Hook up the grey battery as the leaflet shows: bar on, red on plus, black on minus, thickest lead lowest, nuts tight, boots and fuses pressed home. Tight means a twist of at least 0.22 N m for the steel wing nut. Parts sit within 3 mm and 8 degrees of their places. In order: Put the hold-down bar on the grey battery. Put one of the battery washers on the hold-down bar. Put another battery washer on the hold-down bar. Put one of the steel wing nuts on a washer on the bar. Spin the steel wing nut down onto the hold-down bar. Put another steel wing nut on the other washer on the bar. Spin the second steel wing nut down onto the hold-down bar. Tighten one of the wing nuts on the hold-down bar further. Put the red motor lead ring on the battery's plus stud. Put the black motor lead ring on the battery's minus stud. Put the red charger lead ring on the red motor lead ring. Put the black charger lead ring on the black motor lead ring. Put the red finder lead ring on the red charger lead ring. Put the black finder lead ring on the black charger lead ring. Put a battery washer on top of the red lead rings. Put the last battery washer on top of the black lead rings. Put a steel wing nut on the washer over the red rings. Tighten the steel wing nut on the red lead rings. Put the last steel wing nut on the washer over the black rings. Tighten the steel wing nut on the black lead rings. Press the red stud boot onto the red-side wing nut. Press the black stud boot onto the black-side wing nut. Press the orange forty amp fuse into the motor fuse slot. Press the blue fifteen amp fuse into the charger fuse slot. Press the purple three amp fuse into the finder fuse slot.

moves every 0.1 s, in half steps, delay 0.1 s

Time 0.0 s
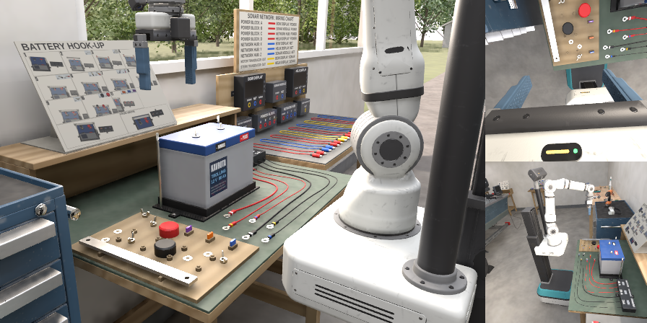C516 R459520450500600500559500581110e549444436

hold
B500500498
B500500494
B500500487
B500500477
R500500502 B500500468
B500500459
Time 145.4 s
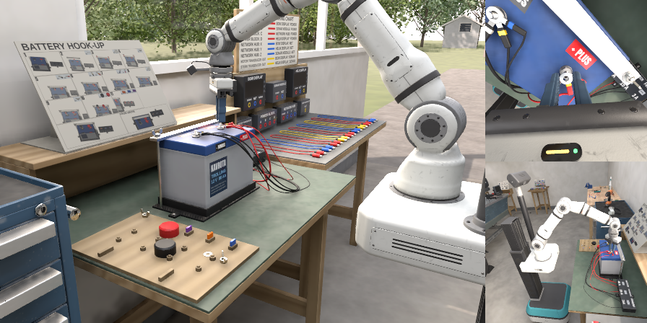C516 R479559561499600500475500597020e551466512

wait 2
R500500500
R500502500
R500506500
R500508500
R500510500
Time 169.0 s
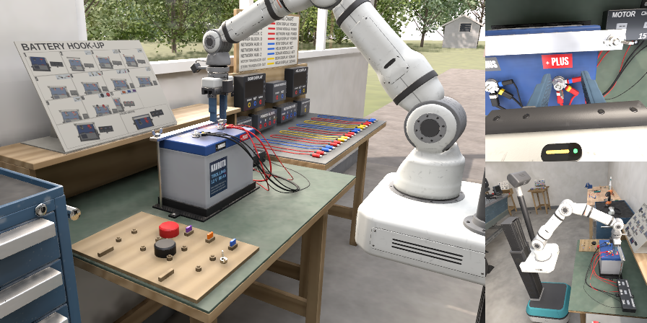C516 R478560570500600500546500589046e548470518

R556500500500472502500
R537498461502472500500
R506498442502472498500
R466500449500472498500
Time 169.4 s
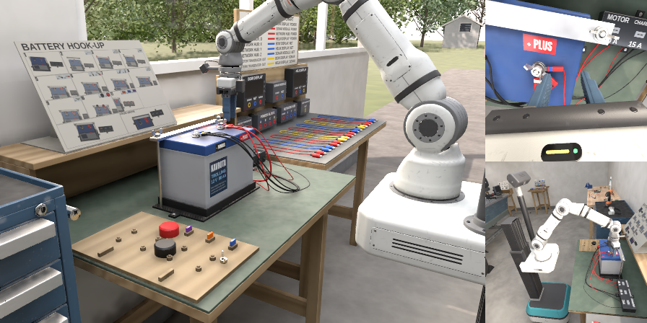C516 R486560568499600501527500596044e554464514

R439500472498472500500
R436500512498472500500
R451502545498472500500
R490502558500472502500
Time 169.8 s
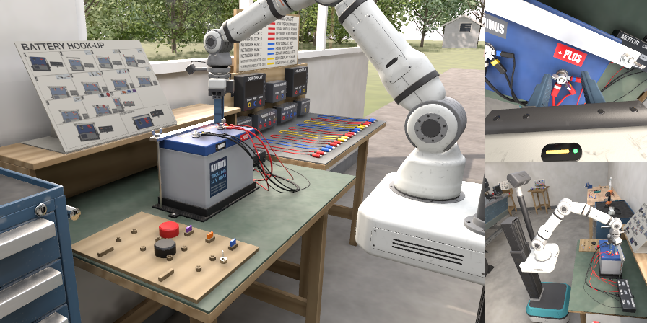C516 R475560566500600500506500600045e546471516

R528500551500474502500
R549498519502474502500
R553500482502472500500
R526498449500472500500
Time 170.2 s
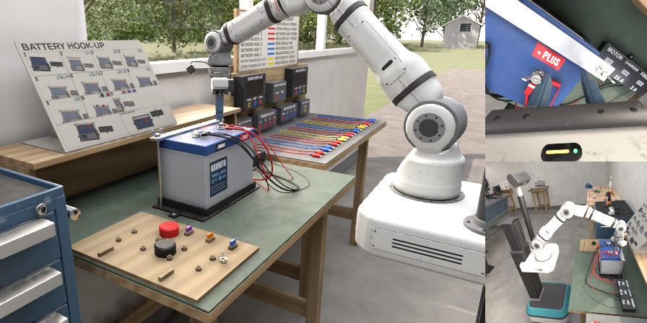C516 R481560573499600500486500599045e550468517

R492498438500474500500
R461498457500484500500
R446500484
R458500499498500500500
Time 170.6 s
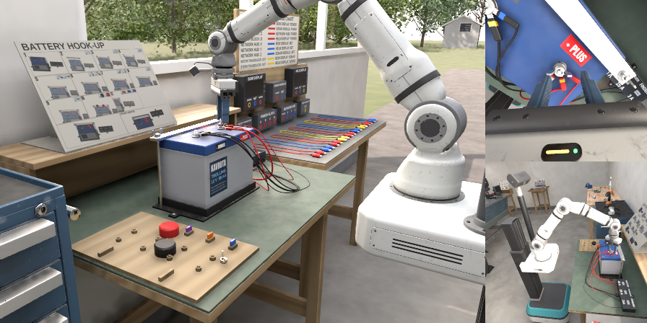C516 R478560563499600501471499596045e548468514

R482500501
hold
hold
R510506494500500500495
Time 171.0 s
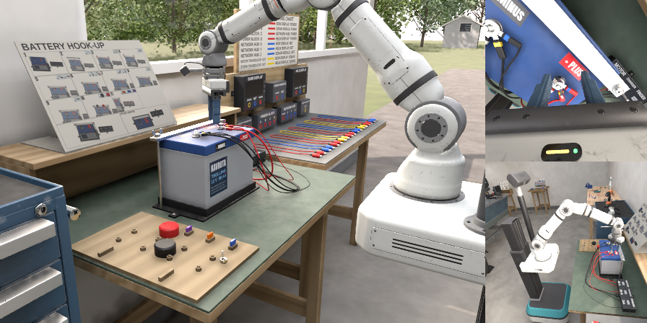C516 R474560563499600500471500596045e546470514

R520510489500500500483
R526508489
R522504493
R514502496
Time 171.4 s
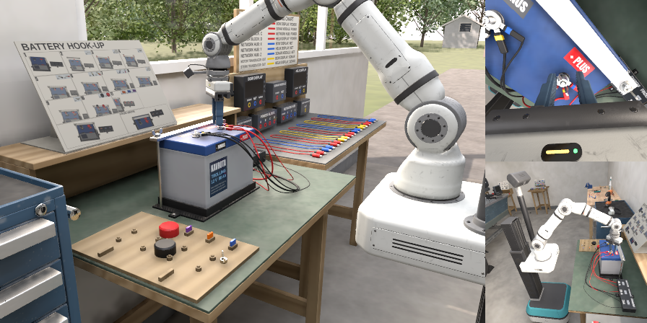C516 R478562562499600500471500596028e549467513

hold
hold
R500500500500500500472
hold
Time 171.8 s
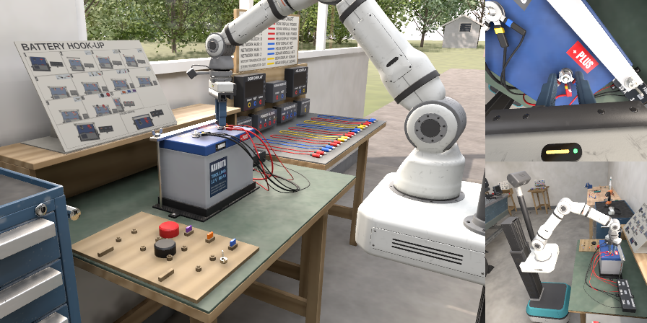C516 R479562561499600500471500596028e550467513

hold
hold
hold
hold
